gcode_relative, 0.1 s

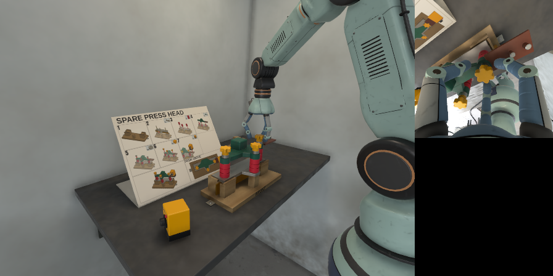R 309 -258 173, -1 0 -100, -98 -19 0, 51, tips 0 -35 147, 31 12 146, -24 22 146. Base. Camera 140 510 391, 44 -85 -29, -89 -46 1

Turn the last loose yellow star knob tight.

G91 G1 X0.0 Y0.0 Z0.0 A0.0 B0.0 C0.0 S82.5
M100 (index) -2.3 -0.1 0.6
M100 (middle) 1.6 -2.4 0.7
